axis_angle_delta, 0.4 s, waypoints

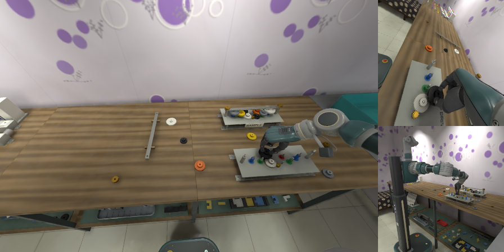R 419 -354 90, 0 2 -100, 43 90 2, 8, tips 15 29 124, 16 61 126, 6 44 67, -10 41 59, -22 41 54. Base. Camera 130 -12 592, 67 -5 -74, -7 -100 0

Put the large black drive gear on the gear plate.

position: 0.0 0.0 -1.0; gripper: 0.0; thumb: 0.0 0.5 -0.1; index: 0.1 -0.5 -0.1; middle: 0.0 0.0 -0.1; ring: 0.0 0.0 0.0; little: 0.0 0.0 0.0
base: 0.0 0.0 0.0
